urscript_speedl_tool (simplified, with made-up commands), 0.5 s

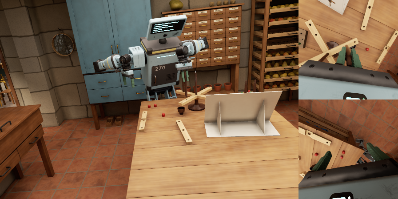R -223 540 1758, 0 100 0, -60 0 80, 110. L 211 497 1589, 3 97 -25, -99 0 -12, 17. Base. Camera 1567, -4 36 93, 99 11 0

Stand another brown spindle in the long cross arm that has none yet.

right: speedl(in_tool([0.000, 0.000, 0.000, 0.00, 0.00, 0.00]), a=5)
right: rq_move(0)
left: speedl(in_tool([-0.012, -0.002, 0.020, 0.00, 0.02, 0.00]), a=5)
left: rq_move(254)
set_base([0.000, 0.000, 0.000])
